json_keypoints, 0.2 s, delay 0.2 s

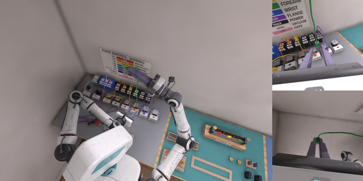R 484 40 685, 19 96 21, 3 21 -98, 13. L 494 20 176, 80 -20 -57, -24 -97 0, 38. Base. Camera 54 -135 1274, 48 16 -86, 35 -93 3
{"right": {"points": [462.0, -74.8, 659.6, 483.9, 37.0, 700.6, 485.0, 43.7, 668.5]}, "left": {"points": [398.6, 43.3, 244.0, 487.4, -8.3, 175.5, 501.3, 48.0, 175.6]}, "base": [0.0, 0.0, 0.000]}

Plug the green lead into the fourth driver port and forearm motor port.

{"right": {"points": [461.9, -74.7, 659.7, 484.0, 38.4, 694.5, 484.7, 42.5, 674.9]}, "left": {"points": [427.2, 35.6, 247.1, 516.1, -16.4, 179.0, 530.1, 39.9, 179.0]}}
